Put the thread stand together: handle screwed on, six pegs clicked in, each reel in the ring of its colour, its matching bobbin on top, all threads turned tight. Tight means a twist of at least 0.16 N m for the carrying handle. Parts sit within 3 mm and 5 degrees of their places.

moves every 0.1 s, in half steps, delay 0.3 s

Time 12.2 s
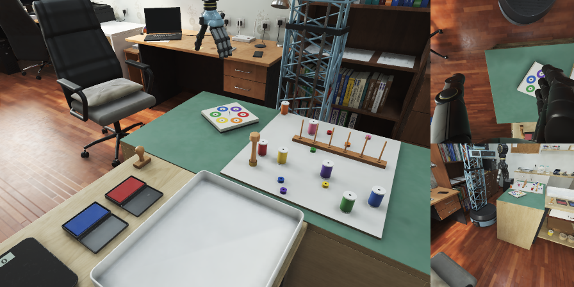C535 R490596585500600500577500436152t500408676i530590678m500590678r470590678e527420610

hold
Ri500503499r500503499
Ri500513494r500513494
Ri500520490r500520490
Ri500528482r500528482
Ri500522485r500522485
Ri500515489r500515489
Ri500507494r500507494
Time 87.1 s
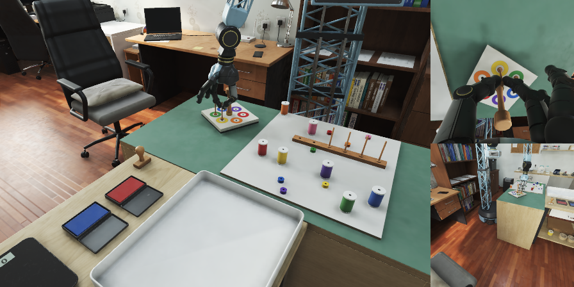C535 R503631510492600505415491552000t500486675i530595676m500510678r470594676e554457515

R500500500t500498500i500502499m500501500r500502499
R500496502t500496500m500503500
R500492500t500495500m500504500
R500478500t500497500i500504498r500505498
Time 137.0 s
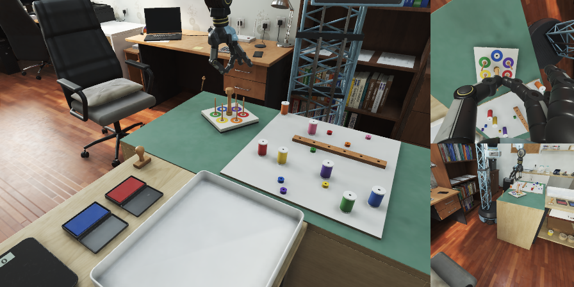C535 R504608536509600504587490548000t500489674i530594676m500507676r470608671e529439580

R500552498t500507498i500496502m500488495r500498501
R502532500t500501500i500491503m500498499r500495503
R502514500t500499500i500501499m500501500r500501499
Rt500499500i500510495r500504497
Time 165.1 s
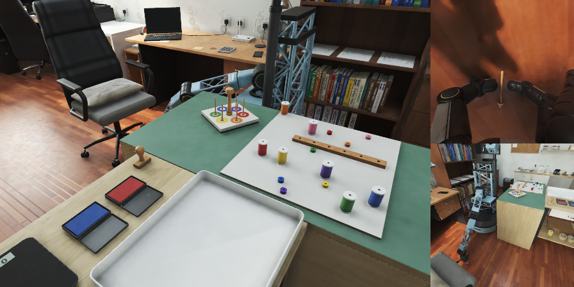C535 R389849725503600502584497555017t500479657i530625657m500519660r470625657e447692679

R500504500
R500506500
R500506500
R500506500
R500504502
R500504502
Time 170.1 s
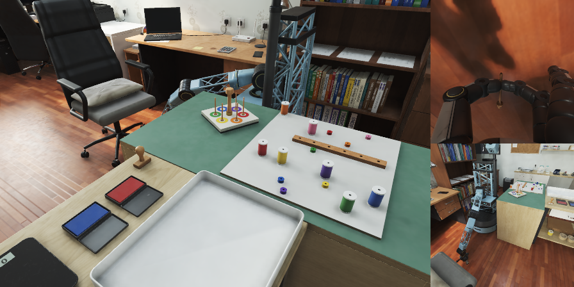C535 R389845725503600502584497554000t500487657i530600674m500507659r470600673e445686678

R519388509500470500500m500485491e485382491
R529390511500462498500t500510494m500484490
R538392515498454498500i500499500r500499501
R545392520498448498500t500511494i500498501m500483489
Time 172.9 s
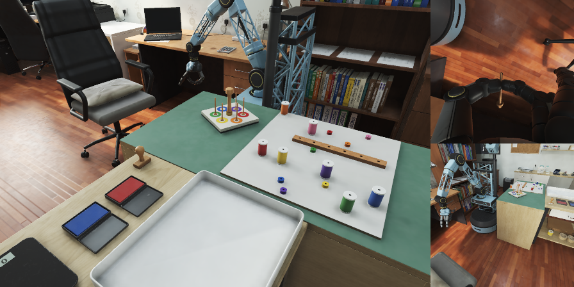C535 R451704753499600500401499517000t500488658i530613666m500506661r470613666e517552704

hold
hold
R500498498
R500494498r500501499
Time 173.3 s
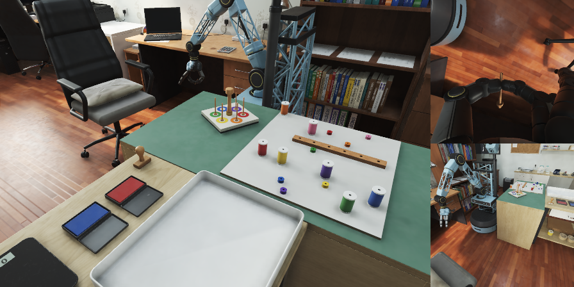C535 R451703753499600500402499517000t500488658i530617664m500506661r470617664e517552704

R500488500e498490498
R500482500e496482499
R500476500r500499500e498474502
R502470500e498470502
R500464500e500464500
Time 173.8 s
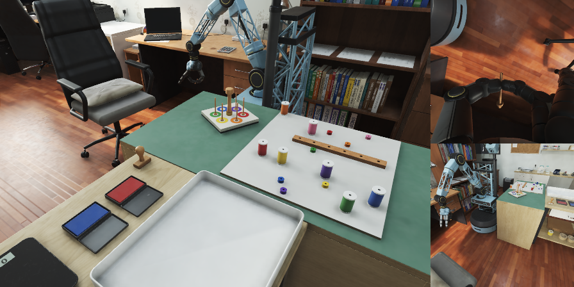C535 R451701753499600500402499517000t500488658i530616664m500506661r470617663e517550703

R500458500e500460498
R500452500e503456496
R500446500e505454497
R500452500e502456498
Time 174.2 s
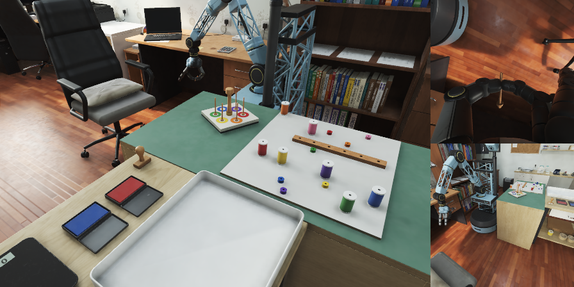C535 R451695753499600500402499517000t500488658i530616664m500506661r470616664e517542703

R500456500e500458500
R500460500e498458502
R500454500e500456500
R500456500e500456500
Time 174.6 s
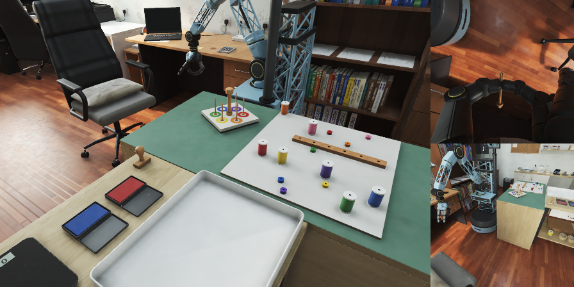C535 R451684753499600500402499517000t500488658i530616664m500506661r470616663e517533702

R500456500e500458500
R500460500e500460502
R500460500e498460502
R500458500e498458500
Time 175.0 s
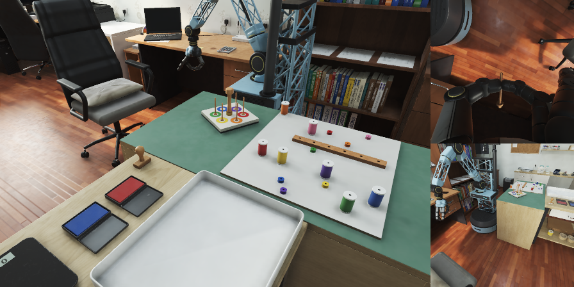C535 R451675753499600500402499517000t500488658i530616664m500506661r470616663e517524702

R500458500e498458500
R500456500e500458500
R500456500e500458500
R500458500e500458502
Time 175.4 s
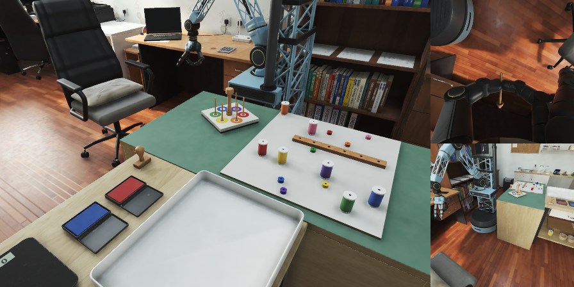C535 R451667753499600500402499517000t500488658i530616664m500506661r470616663e517517703

R500456500e500458500
R500456500e500458500
R500458500e500458500
R500460500e498460502
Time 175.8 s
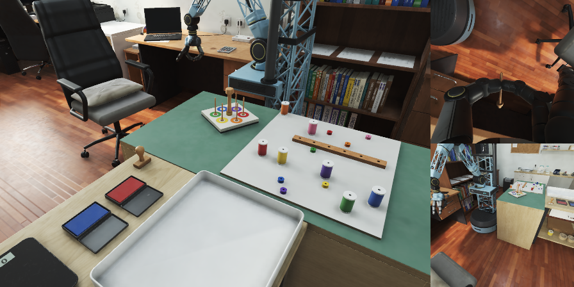C535 R451657753499600500402499517000t500488658i530616664m500506661r470616663e517506702

R500460500e498460502
R500456500e500458500
R500456500e500458500
R500458500e500458500
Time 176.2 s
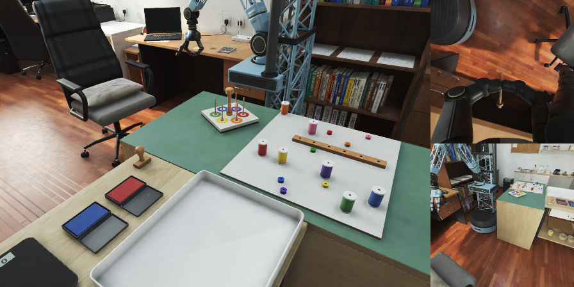C535 R451648753499600500402499517000t500488658i530616664m500506661r470616663e517497703

R500458500e500458500
R502460500e500458502
R502458500e500458500
R500460500e498460500
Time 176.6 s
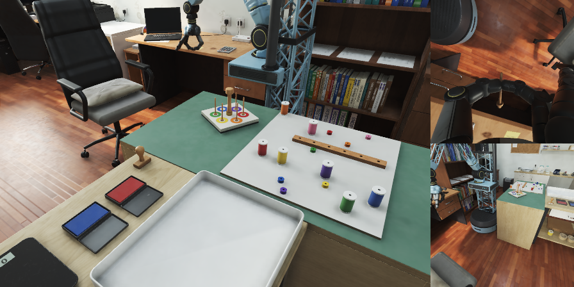C535 R451639753499600500402499517000t500488658i530616664m500506661r470616663e517488702

R500458500e500460500
R500458500e500458500
R500458500e500458502
R500458500e500458502
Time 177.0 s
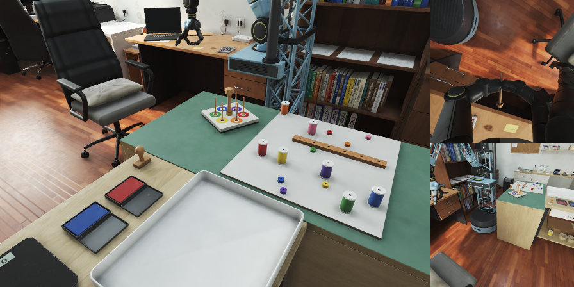C535 R451630753499600500402499517000t500488658i530616664m500506661r470616663e517479702

R500456500e500458500
R500456500e500458500
R500458500e500458500
R500460500e498458500
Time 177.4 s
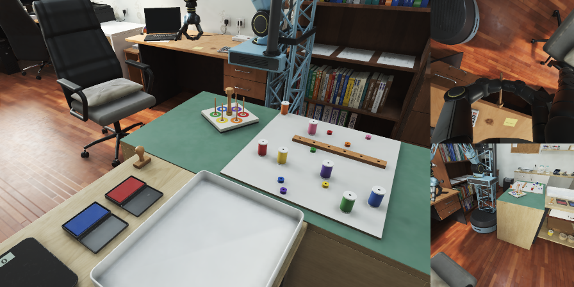C535 R451622753499600500402499517000t500488658i530616664m500506661r470616663e517472703

R500458500e498458500
R500458500e500458502
R500462500e497460504
R500470500e493462505
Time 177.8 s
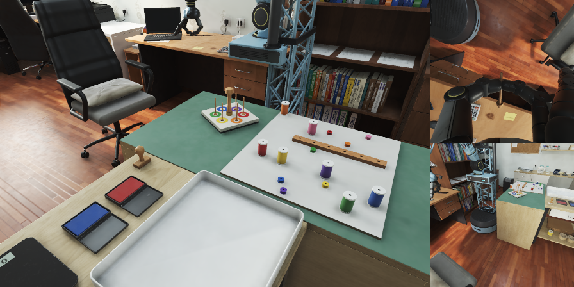C535 R451612753499600500402499517000t500488658i530616664m500506661r470616663e517461703

R500476500e495472503
R500484500e500482502
R502490500e500492500
hold
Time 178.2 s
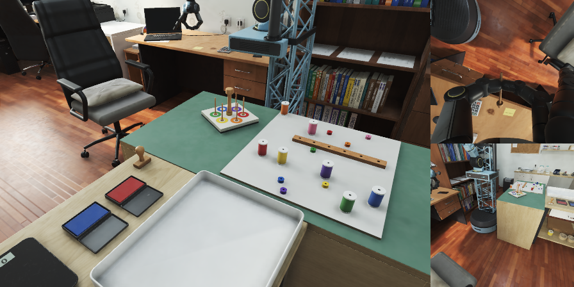C535 R451605753499600500402499517000t500488658i530616664m500506661r470616663e516453703

hold
hold
B499500500
B493500501
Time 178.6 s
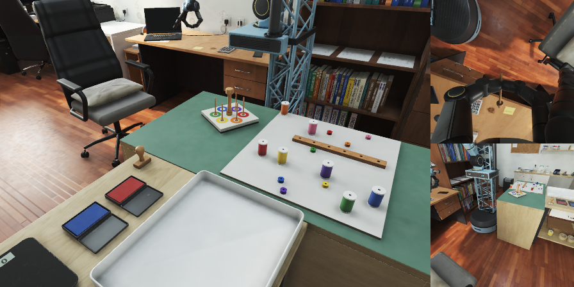C535 R451603753499600500402499517000t500488658i530616664m500506661r470616663e516452703

B484500502
B474500503
B465500503
B456500504
B448500505
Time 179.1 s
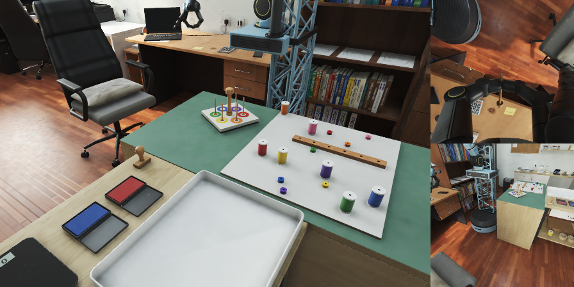C535 R455603750499600500401499517000t500488658i530616664m500506661r470616663e521452700

B442500507
B437500507
B433499508
B430499508
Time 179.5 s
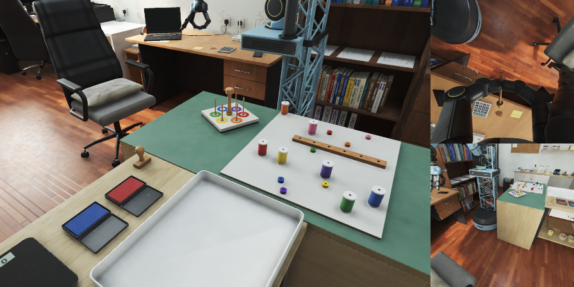C535 R470603739499600500401499516000t500488658i530616664m500506661r470616663e539452688

B429499506
B429500505
R500500500 B430500506
B433499508
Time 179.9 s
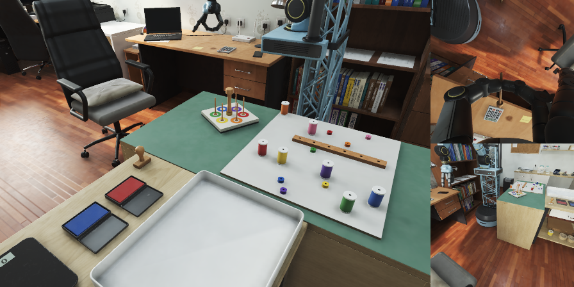C535 R493603721499600500401499514000t500488658i530616664m500506661r470616663e563452672

B438499508
B444500505
B451500503
B459500504
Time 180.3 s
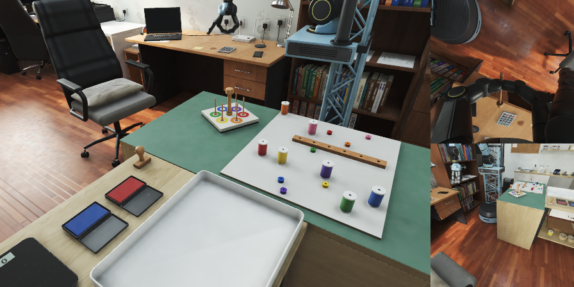C535 R516603704499600500401499511000t500488658i530616664m500506661r470616663e586452657

B467500504
B476500503
B486500502
B495500502
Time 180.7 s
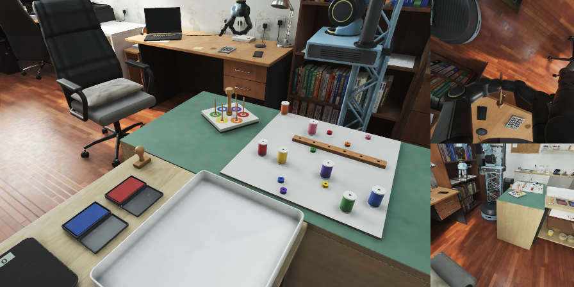C535 R532603694499600500401499510000t500488658i530616664m500506661r470616663e602452648

B500500508
B501500518
B501500530
R499498496 B500500540
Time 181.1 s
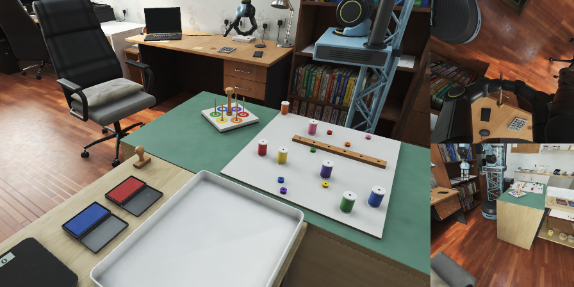C535 R537603691499600500400499510000t500488658i530616664m500506661r470616663e605452646

B500500550
B500500558
R500500498 B501500565
R498500498500498500500 B500500570
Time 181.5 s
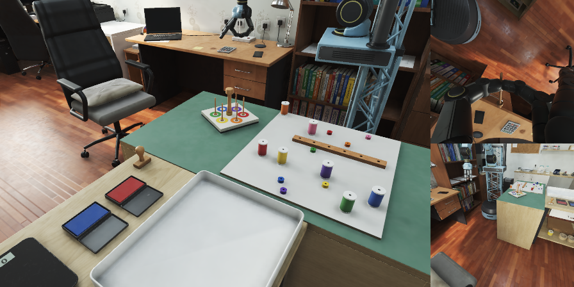C535 R529603680499600500400499502000t500488658i530616664m500506661r470616663e601452641

B500500574
B500500576
B500500576
B500500575
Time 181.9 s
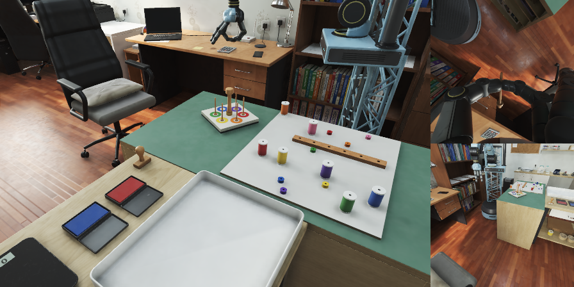C535 R515603647499600500402499480000t500488658i530616664m500506661r470616663e593452623

B500500571
B500500566
B500500560
R502500502 B500500552
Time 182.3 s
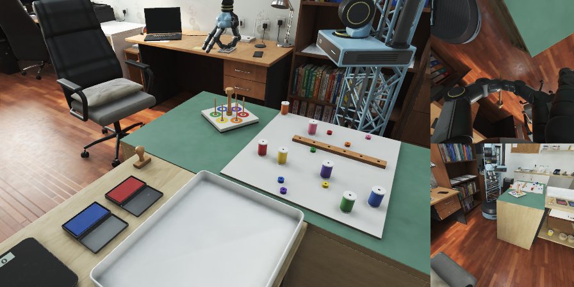C535 R508603616499600500408499461000t500488658i530616664m500506661r470616663e590452609

B500500542
B500500532
R500500502 B500500521
R500500502m500494496 B500500510
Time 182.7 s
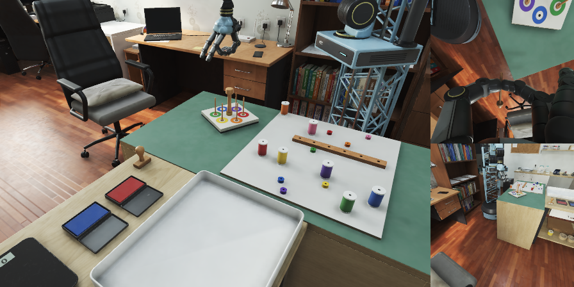C535 R508603584499600500417499444000t500488658i530616664m500506661r470616663e590452592

R499500504
hold
hold
R500500500500502500500
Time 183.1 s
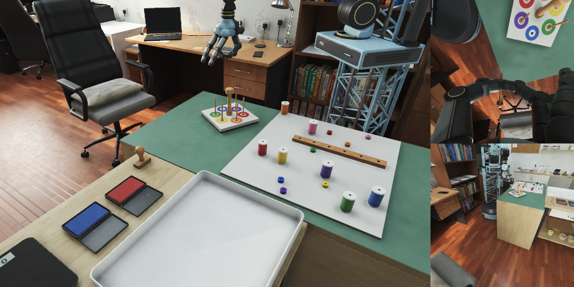C535 R509603576499600500420499440000t500488658i530616664m500506661r470616663e590452589

hold
hold
hold
R498494489498500498500
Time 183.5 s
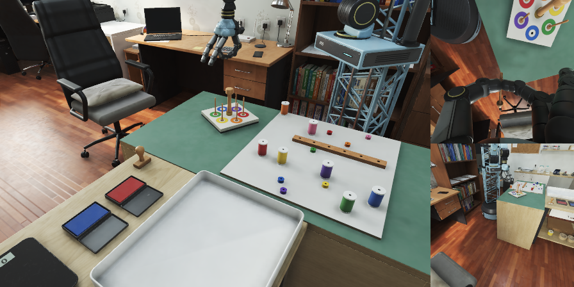C535 R509603576499600499420499440000t500488658i530616664m500506661r470616663e590452589

R496492477493500495500
R492502464482502487500
R489516457469504478500
R487524457462504473500
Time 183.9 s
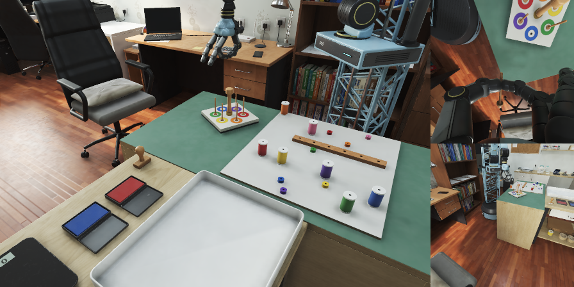C535 R509602574501600497420499440000t500488658i530616664m500506661r470616663e589452590

R488524461458504470500
R490524464455506470500
R489526468454506472500
R491526470454506472500
